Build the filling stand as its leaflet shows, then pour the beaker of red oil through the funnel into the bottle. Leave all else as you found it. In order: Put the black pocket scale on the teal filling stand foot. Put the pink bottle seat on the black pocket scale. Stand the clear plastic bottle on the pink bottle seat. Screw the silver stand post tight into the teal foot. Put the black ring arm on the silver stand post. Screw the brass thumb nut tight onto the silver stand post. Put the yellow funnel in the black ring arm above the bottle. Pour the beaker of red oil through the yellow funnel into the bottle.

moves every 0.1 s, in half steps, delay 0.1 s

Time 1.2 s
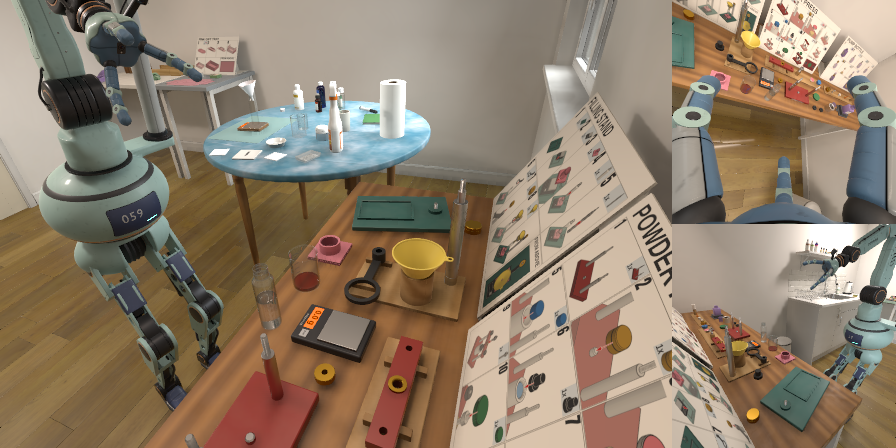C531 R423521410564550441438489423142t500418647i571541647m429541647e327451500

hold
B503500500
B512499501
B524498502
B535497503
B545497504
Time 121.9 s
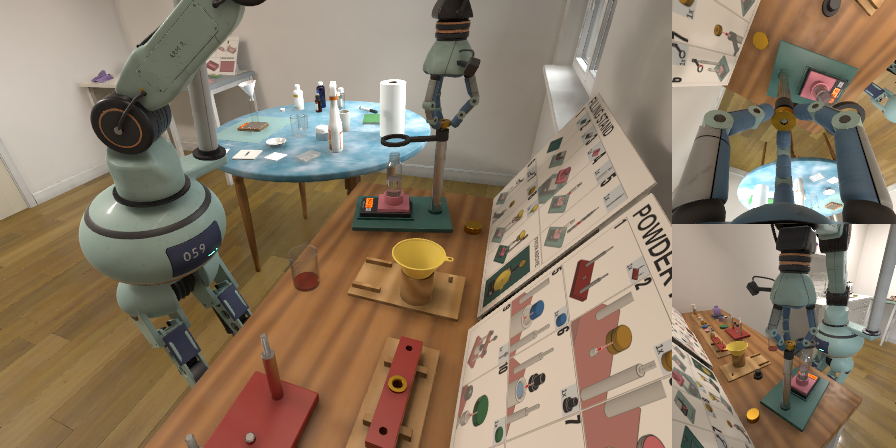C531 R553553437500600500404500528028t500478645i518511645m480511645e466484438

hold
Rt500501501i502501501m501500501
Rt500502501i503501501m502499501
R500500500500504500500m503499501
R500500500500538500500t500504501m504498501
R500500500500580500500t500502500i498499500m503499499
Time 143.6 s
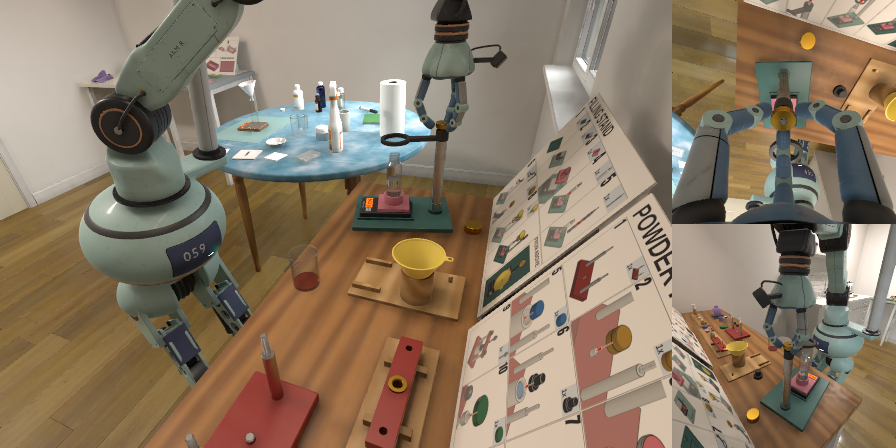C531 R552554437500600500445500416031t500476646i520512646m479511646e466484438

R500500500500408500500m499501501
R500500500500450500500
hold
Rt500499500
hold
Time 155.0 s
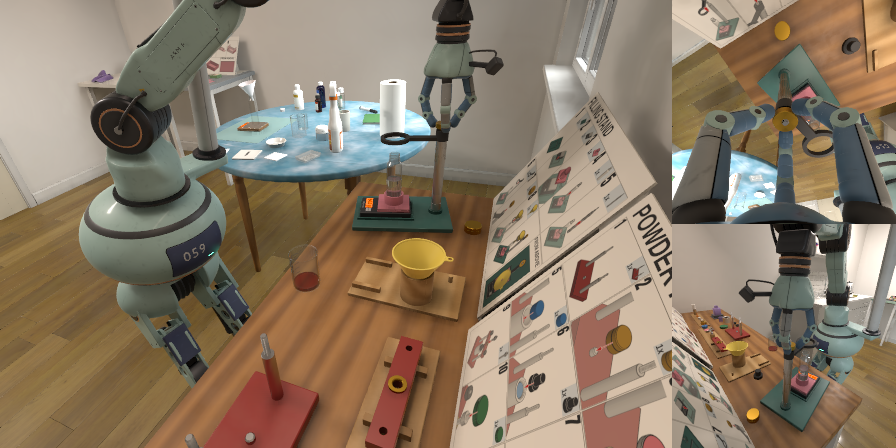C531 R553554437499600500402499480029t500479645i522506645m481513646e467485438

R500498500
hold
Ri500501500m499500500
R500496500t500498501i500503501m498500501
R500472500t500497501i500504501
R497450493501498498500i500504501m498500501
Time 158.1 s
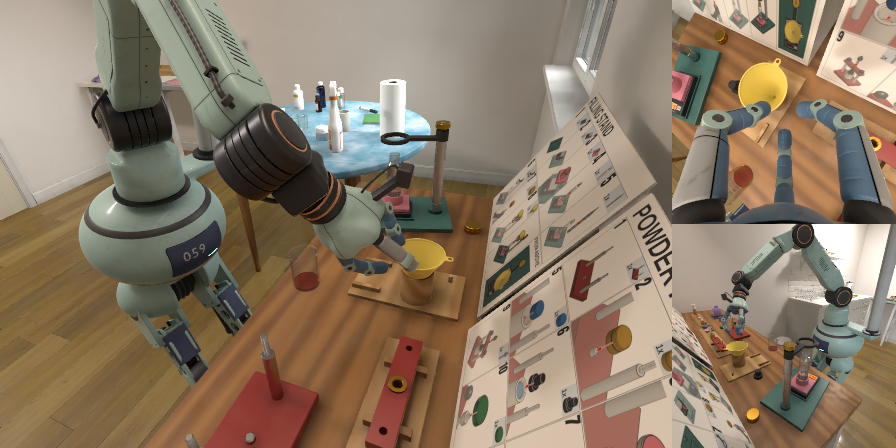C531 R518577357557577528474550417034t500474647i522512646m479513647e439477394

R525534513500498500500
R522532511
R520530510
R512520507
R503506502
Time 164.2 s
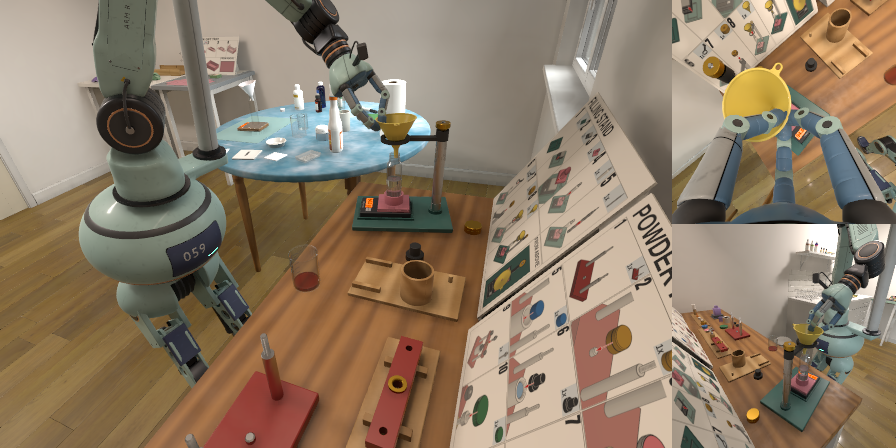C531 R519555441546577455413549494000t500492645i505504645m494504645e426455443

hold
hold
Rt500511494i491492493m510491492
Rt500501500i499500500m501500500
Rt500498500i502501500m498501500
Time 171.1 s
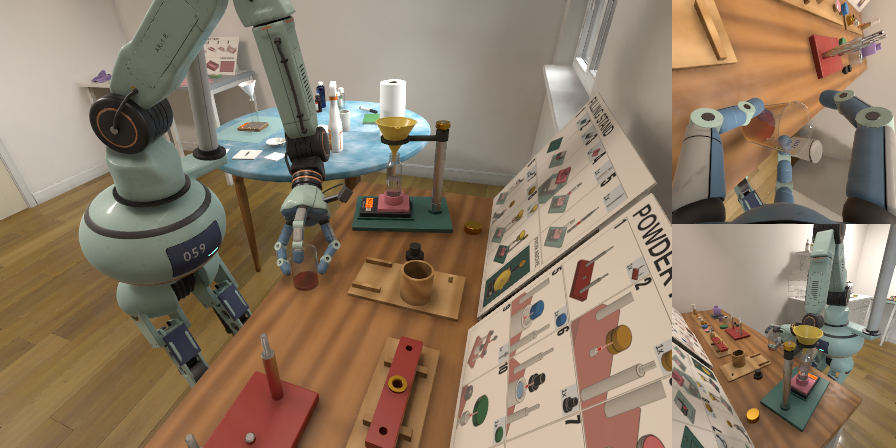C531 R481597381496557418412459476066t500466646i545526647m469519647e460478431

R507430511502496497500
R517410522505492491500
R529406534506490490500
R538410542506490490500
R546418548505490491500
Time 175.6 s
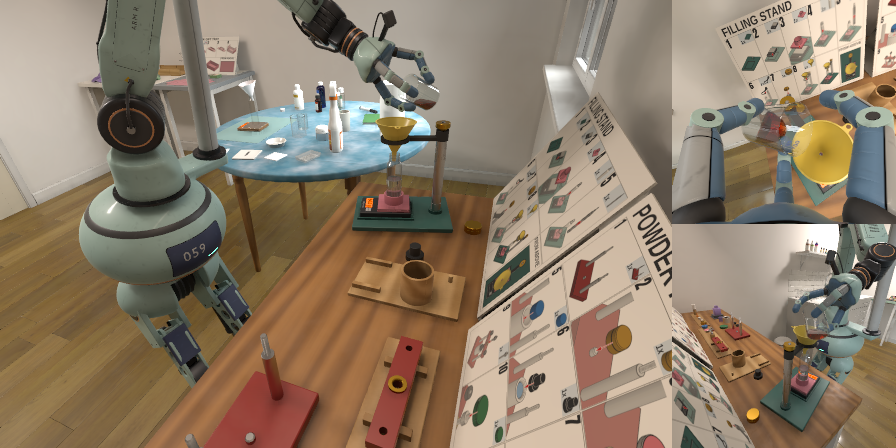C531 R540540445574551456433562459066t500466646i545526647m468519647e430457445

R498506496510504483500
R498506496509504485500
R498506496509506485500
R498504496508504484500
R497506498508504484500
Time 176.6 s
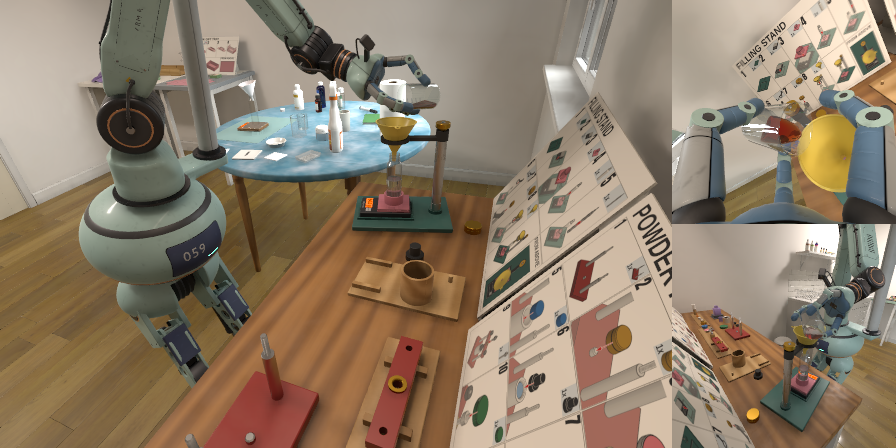C531 R539543443584534456454586478066t500466646i545526647m468519647e433458446

R495502497508504484500
R497500498508504484500
R497498498508504484500
R497500498508506484500
R498500496506506483500
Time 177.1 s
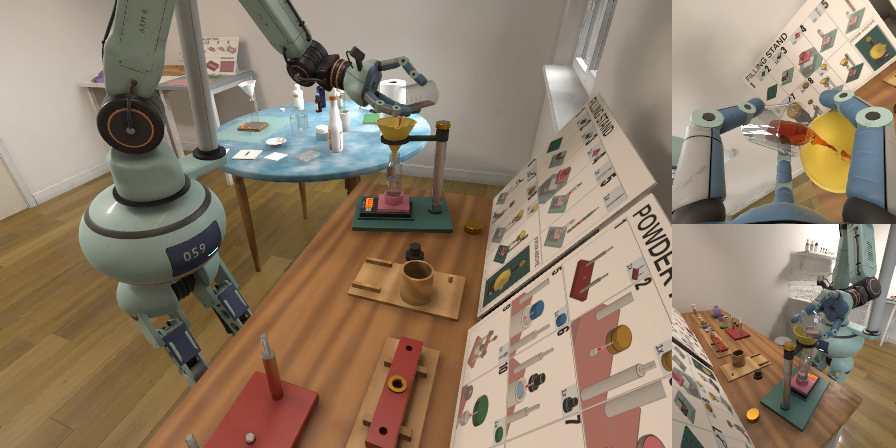C531 R538543443586524455467593486066t500466646i545526647m468519647e436460447

R498498496506504483500
R495498497508504484500
R495498497509504482500
R495498497508506479500
R493498496507506476500
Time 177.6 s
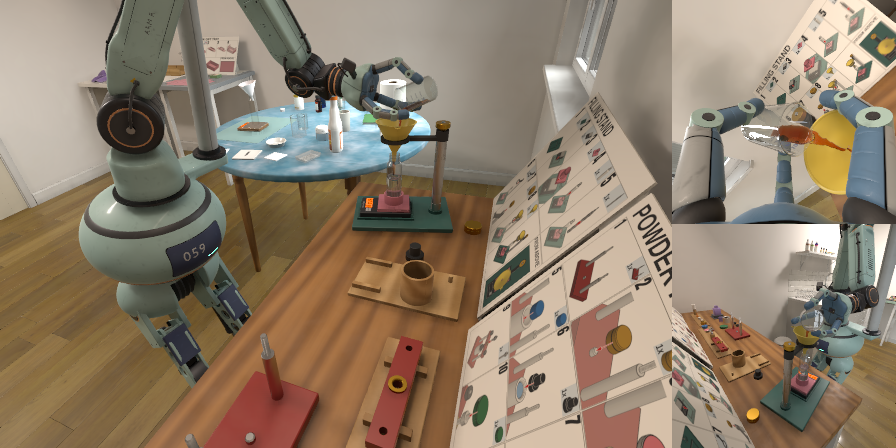C531 R537542442587512453483598494066t500466646i545526647m468519647e439462449

R495496497508506475500
R493490496510508471500
R492486498510508471500
R496490500506504483500
hold
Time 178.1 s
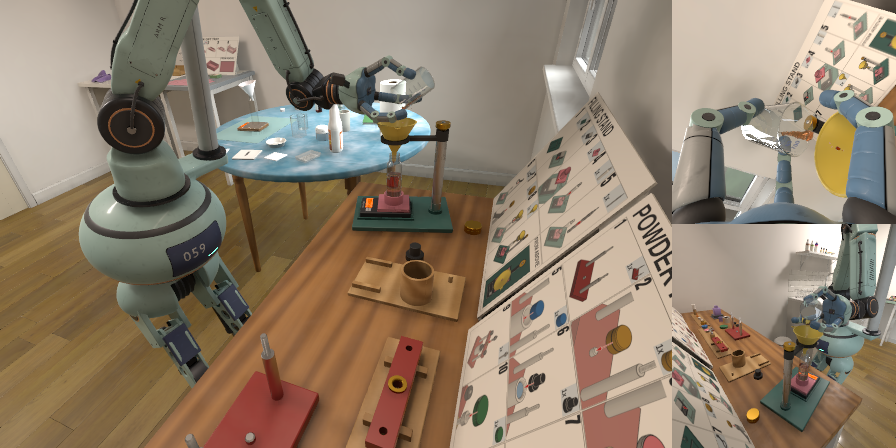C531 R535539441585496448507600504066t500467646i545526647m468519647e445466452

hold
hold
hold
hold
hold
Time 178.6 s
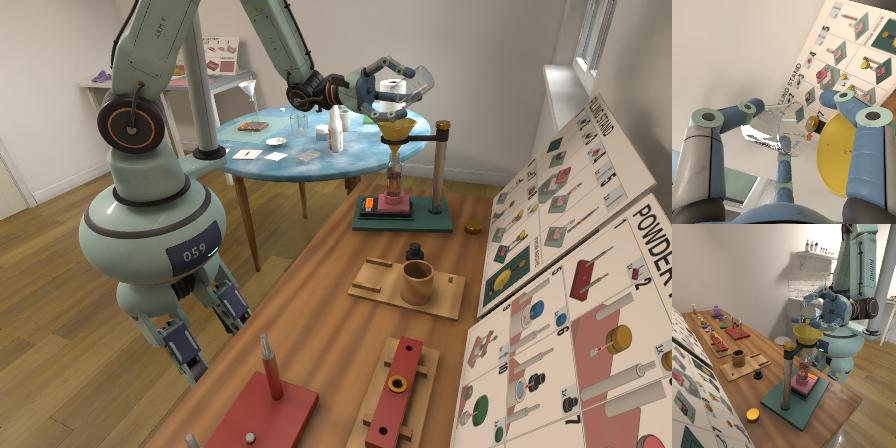C531 R535539441585495448508600504066t500467646i545526647m468519647e446466452

hold
hold
hold
hold
hold
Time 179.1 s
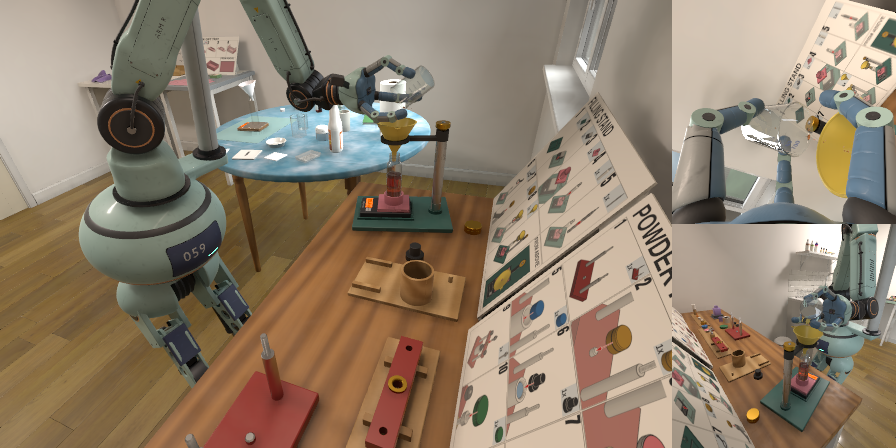C531 R535539441585495448508600504066t500467646i545526647m468519647e446466452

hold
hold
hold
hold
hold
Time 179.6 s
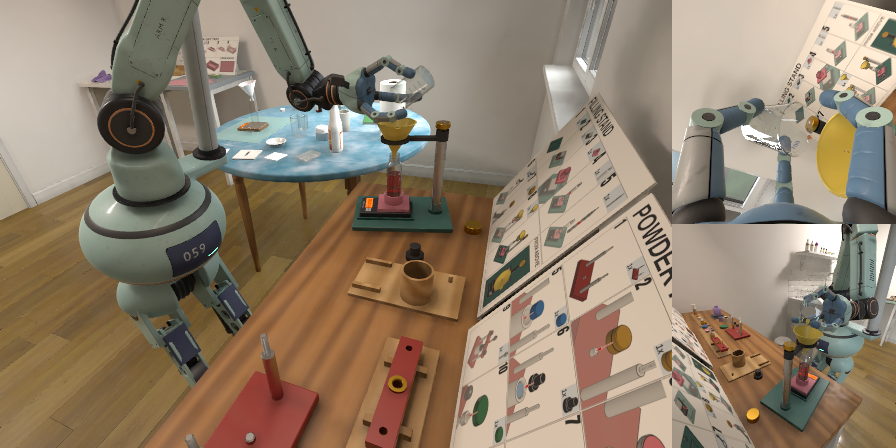C531 R535539441585495448508600504066t500467646i545526647m468519647e446466452

hold
hold
hold
hold
hold
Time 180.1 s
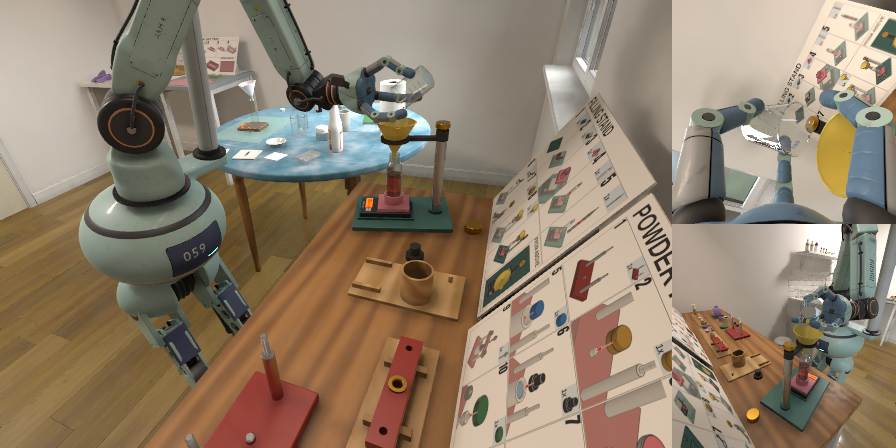C531 R535539441585495448508600504066t500467646i545526647m468519647e446466452

hold
hold
hold
hold
hold
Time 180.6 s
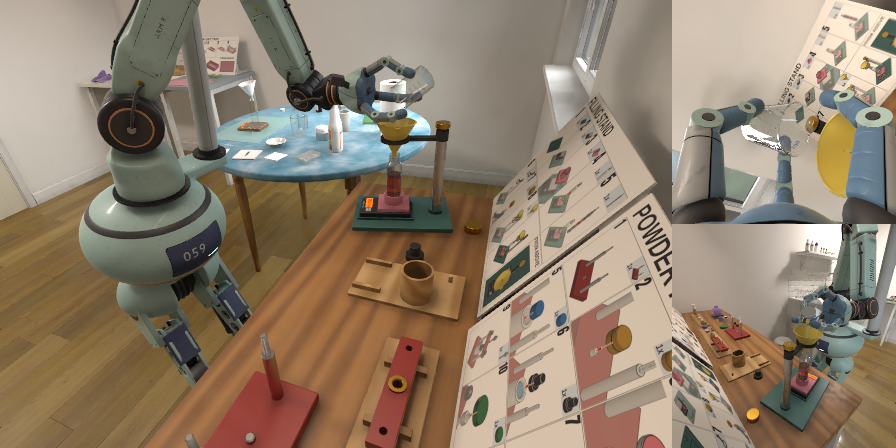C531 R535539441585495448508600504066t500467646i545526647m468519647e446466452

hold
hold
hold
hold
hold
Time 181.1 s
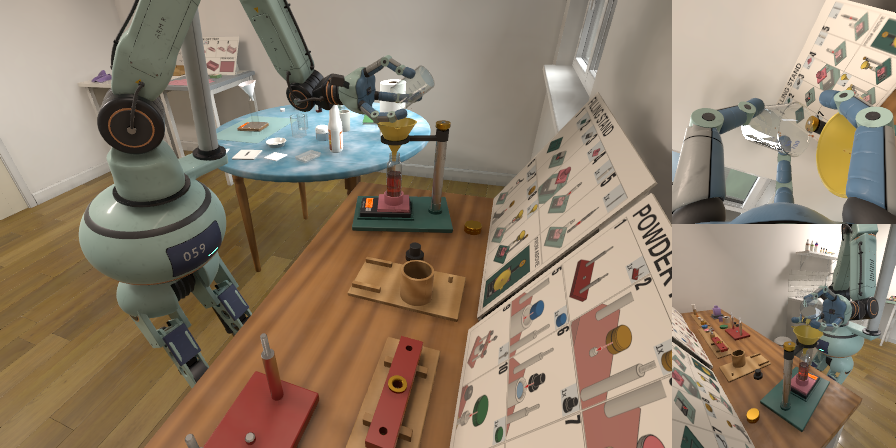C531 R535539441585495448508600504066t500467646i545526647m468519647e446466452

hold
hold
hold
hold
hold
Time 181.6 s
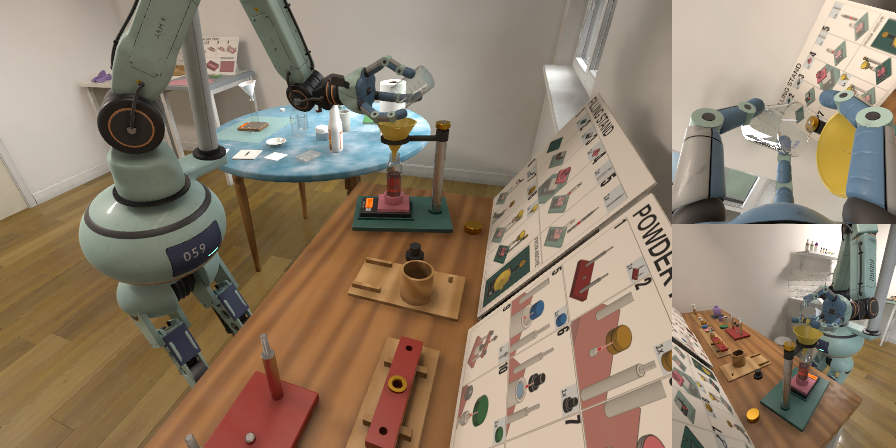C531 R535539441585495448508600504066t500467646i545526647m468519647e446466452

hold
hold
hold
hold
hold
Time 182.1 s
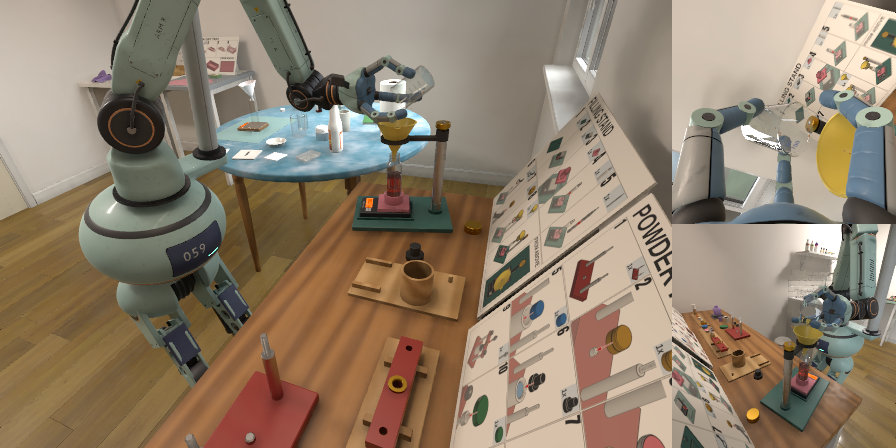C531 R535539441585495448508600504066t500467646i545526647m468519647e446466452

hold
hold
hold
hold
hold
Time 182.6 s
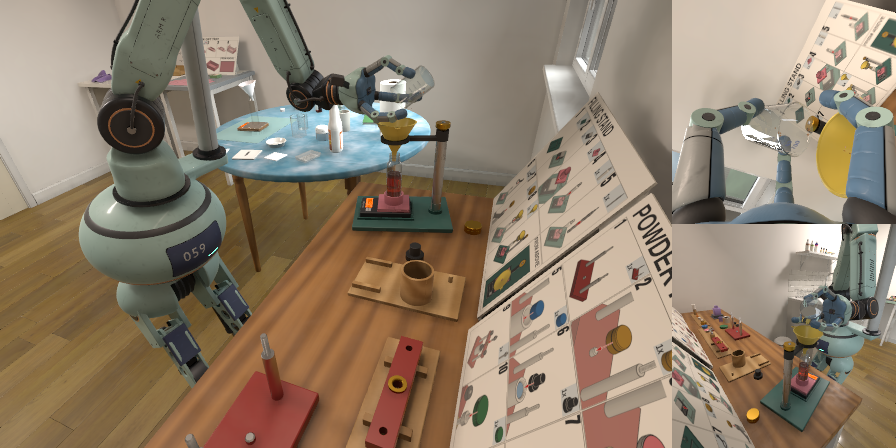C531 R535539441585495448508600504066t500467646i545526647m468519647e446466452

hold
hold
R503504502494496513500
R508510502490494529500
R508512502488492535500
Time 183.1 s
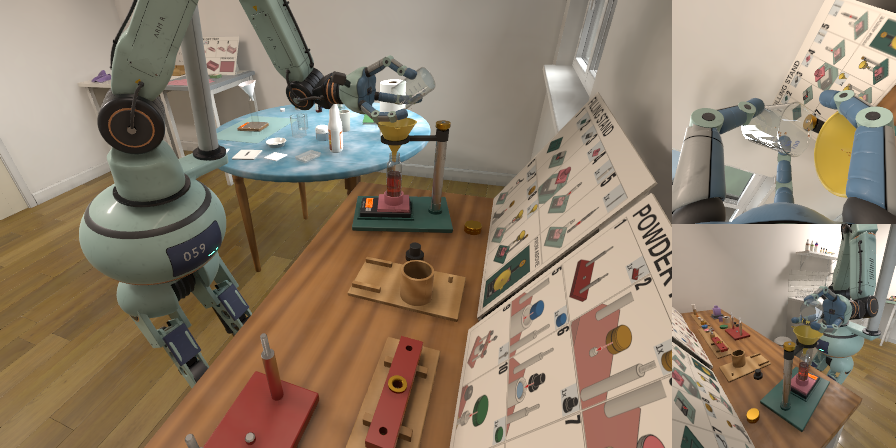C531 R536540441586500449501600501066t500467646i545526647m468519647e445465452

R507510504487490534500
R507508504487490534500
R509504505486492536500
R509502505486492536500
R508498507487490534500
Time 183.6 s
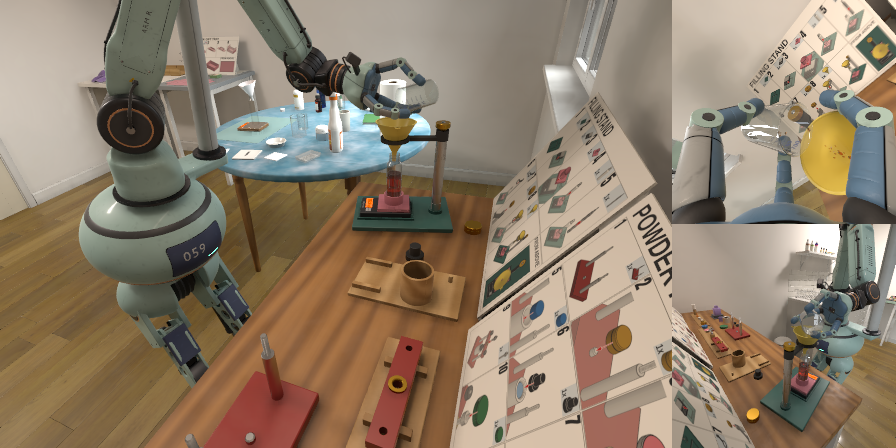C531 R538543442586522454469594486066t500467646i545526647m468519647e438461448

R506494506485490533500
R504492505485492533500
R506490506485492533500
R506490506483492532500
R504490505481492531500
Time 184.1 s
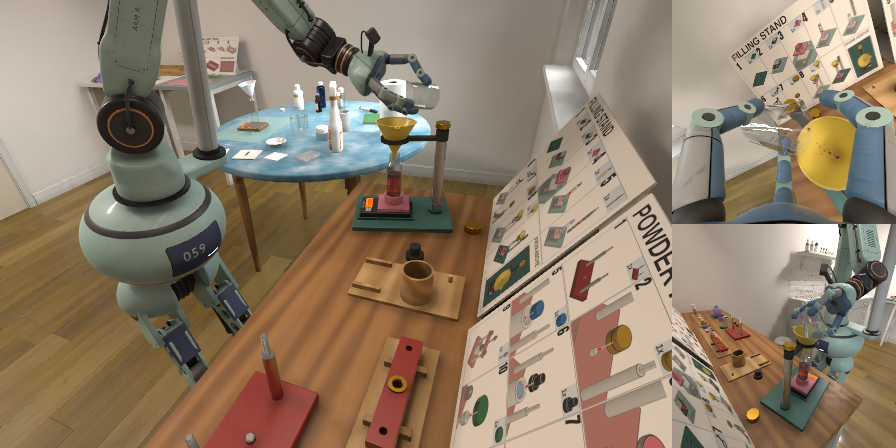C531 R539542444580541456444577470066t500467646i545526647m468519647e431457446

R503492507481490531500
R503494507481490531500
R502490501481492531500
R497470477484498530500
R489454449486504527500
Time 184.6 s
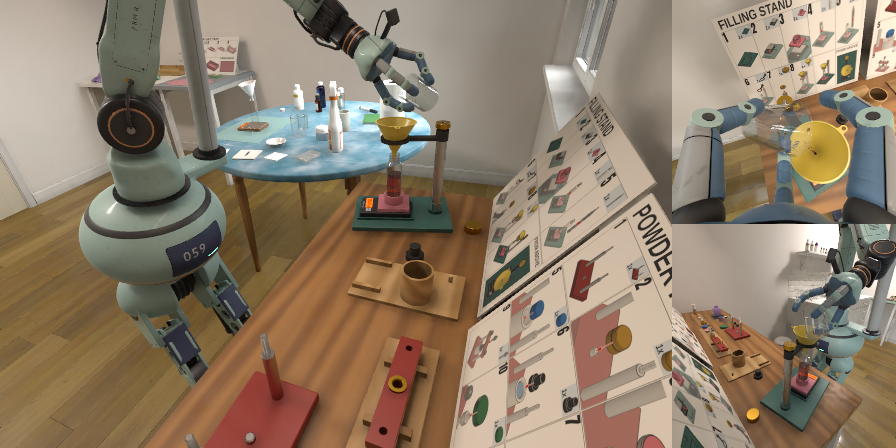C531 R540539444569555454428551454066t500467646i545526647m468519647e430457445

R474466423488506523500
R460488408491506523500
R451508407491508523500
R442520414488508523500
R436528420488508523500
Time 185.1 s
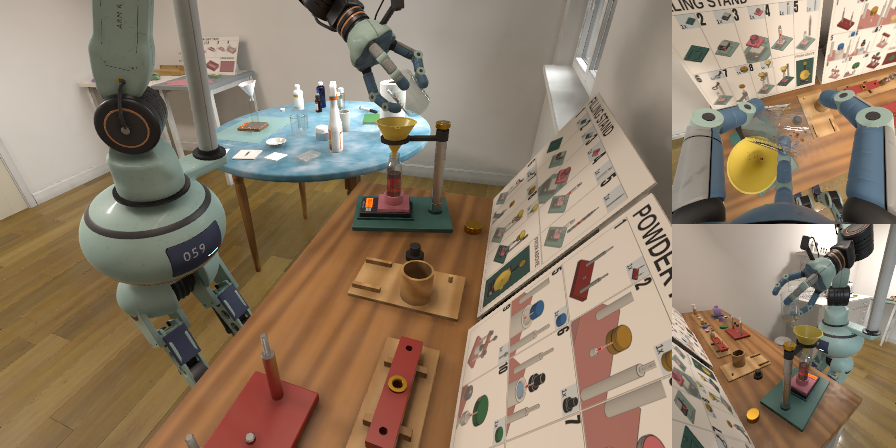C531 R530535422553564444416529454066t500466646i545526647m468519647e423454440

R433532425488508523500
R430538430488508523500
R430544434488508523500
R429548439488508523500
R430552442489508522500
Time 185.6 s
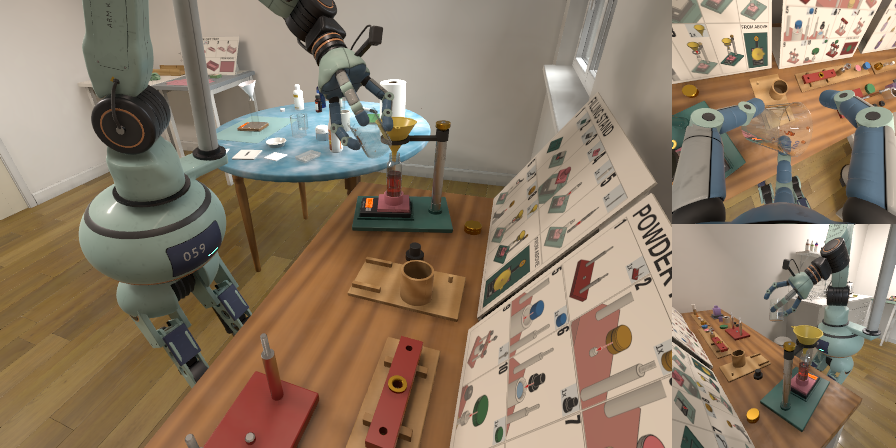C531 R510546402535567434409505458066t500466646i545526647m468519647e419453437

R430560446491510523500
R432566450490510524500
R438572456488508523500
R442578460488508523500
R447586464488508523500
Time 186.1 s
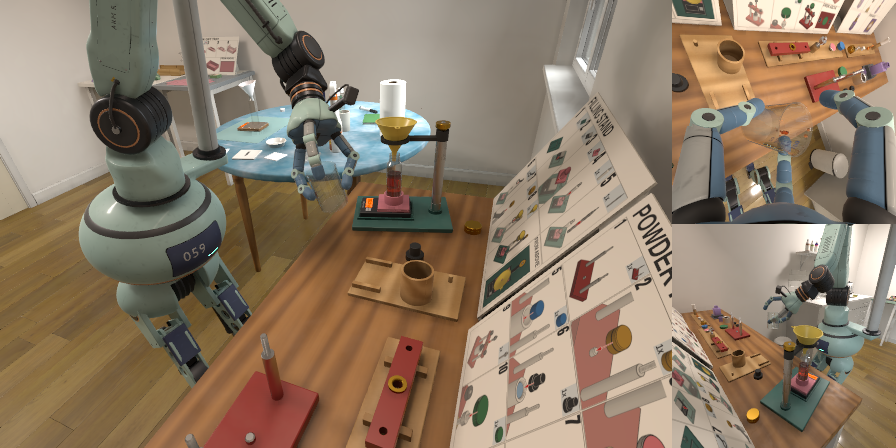C531 R492564388515565426408482465066t500466646i545526647m468519647e425455435

R455592470490508524500
R469590481492506521500
R479584488491506518500
R490568494492506514500
R496554500496504511500
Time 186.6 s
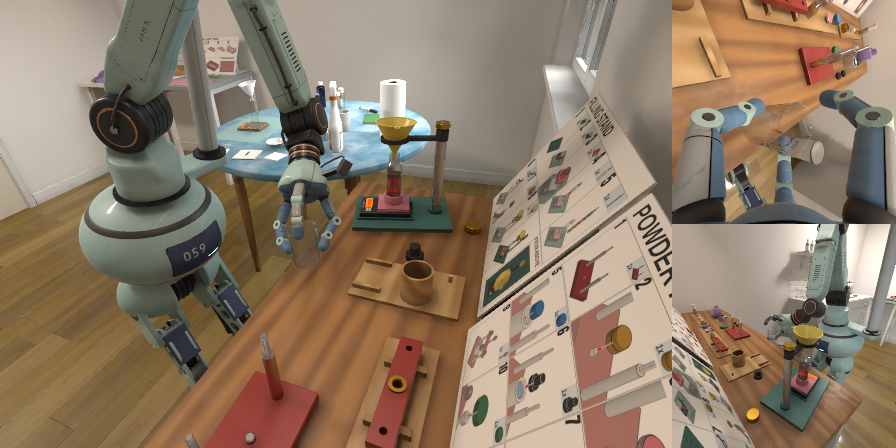C531 R482587381498559420412461474066t500466646i545526647m468519647e448468431

R497530501
R498508499499500502500
hold
hold
hold
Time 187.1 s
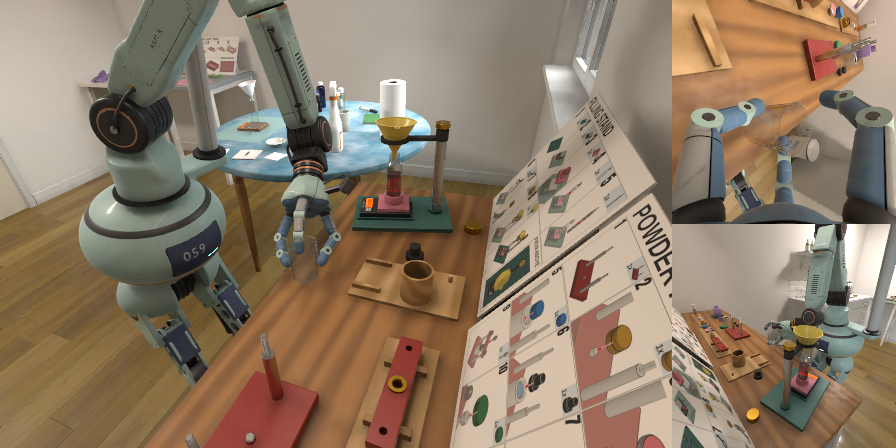C531 R481592381495558419413458476066t500466646i545526647m468519647e456474431

hold
hold
hold
hold
hold
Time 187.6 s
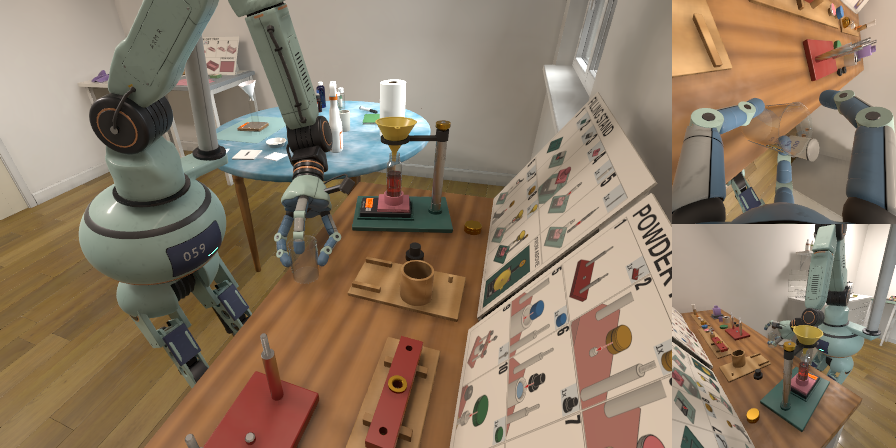C531 R481592381495558419413458476066t500466646i545526647m468519647e456474431

hold
hold
R501512503498500503500
R501522503498500508500
R502522501
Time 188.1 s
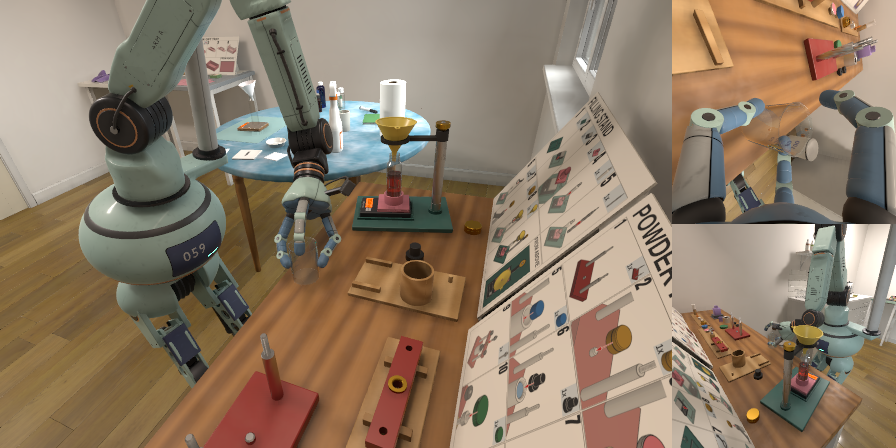C531 R481594381494557418414456476066t500466646i545526647m468519647e457475431

R502516501
hold
hold
hold
hold
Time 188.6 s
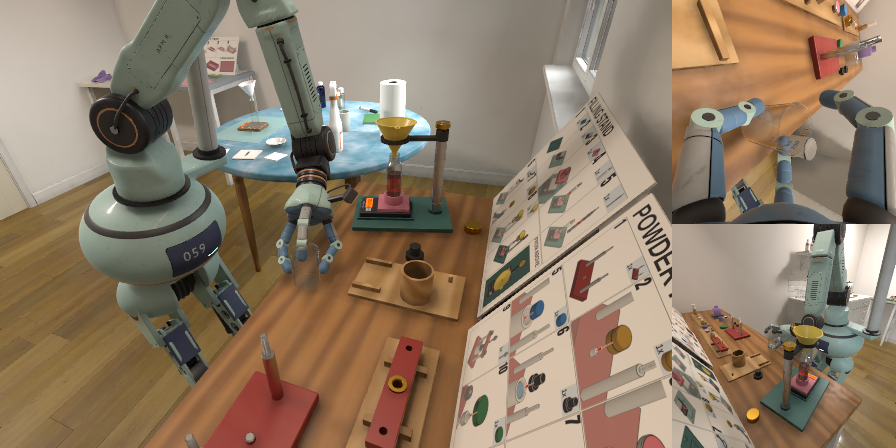C531 R482597382493557418414454476066t500466646i545526647m468519647e460478431

hold
Rt500483501m488507501
Rt500480501m487508501
Rt500478501m487509501
Rt500484498m490507499
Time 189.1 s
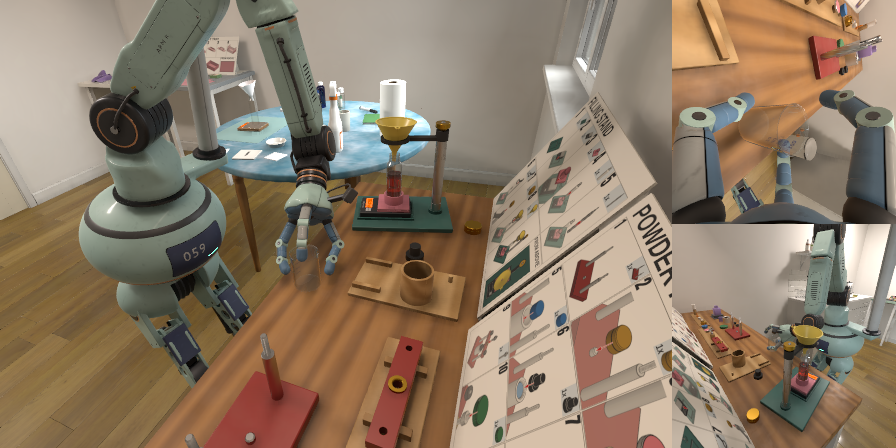C531 R482597382493557418414454476083t500451648i545526647m459524648e460478431

Rt500496499m495503499
Rt500502499
Rm500499499
Rt500503500
hold
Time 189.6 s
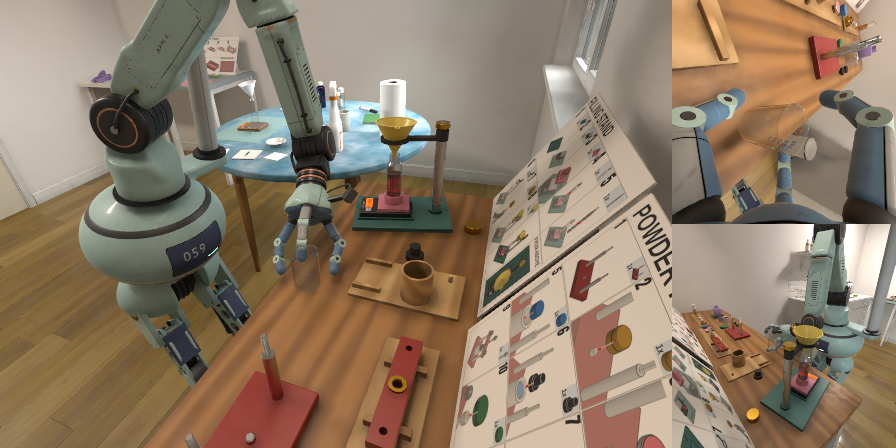C531 R482597382493557418414454476092t500445646i545526647m453527647e460478431

hold
R500480512
R502460524
R501450529
R502446527
